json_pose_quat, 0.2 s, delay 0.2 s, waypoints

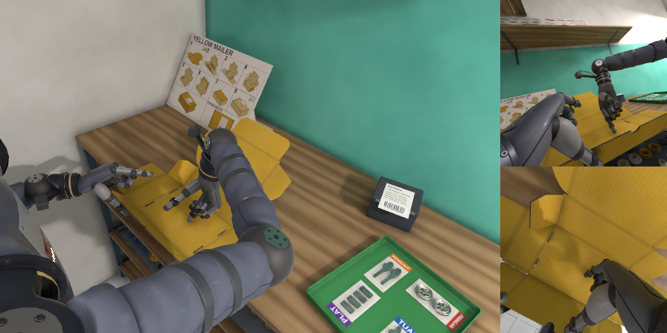R 415 128 873, -79 10 -60, 61 7 -79, 67, tips 15 -12 123, 15 95 127, 6 44 75, -10 41 67, -22 39 59. L 346 229 904, 63 -54 -56, -67 0 -74, 72, tips 15 13 123, 15 -105 124, 6 -44 74, -10 -40 66, -21 -39 60. Base. Camera 133 -424 1501, 53 59 -61, 77 -64 6
{"right": {"position": [0.415, 0.128, 0.873], "rotation": [0.354, -0.628, -0.638, 0.269], "gripper": 0.067, "thumb": [0.015, -0.012, 0.123], "index": [0.015, 0.095, 0.127], "middle": [0.006, 0.044, 0.075], "ring": [-0.010, 0.041, 0.067], "little": [-0.022, 0.039, 0.059]}, "left": {"position": [0.346, 0.229, 0.904], "rotation": [0.093, -0.539, 0.700, -0.460], "gripper": 0.072, "thumb": [0.015, 0.013, 0.123], "index": [0.015, -0.105, 0.124], "middle": [0.006, -0.044, 0.074], "ring": [-0.010, -0.040, 0.066], "little": [-0.021, -0.039, 0.060]}, "base": [0.000, 0.000, 0.000]}

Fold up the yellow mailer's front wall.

{"right": {"position": [0.409, 0.128, 0.864], "rotation": [0.351, -0.630, -0.637, 0.272], "gripper": 0.079, "index": [0.016, 0.124, 0.114], "ring": [-0.010, 0.041, 0.066], "little": [-0.021, 0.039, 0.059]}, "left": {"position": [0.400, 0.239, 0.913], "rotation": [-0.013, -0.617, 0.679, -0.399], "gripper": 0.071, "thumb": [0.015, 0.012, 0.123], "ring": [-0.010, -0.040, 0.065], "little": [-0.021, -0.039, 0.059]}}
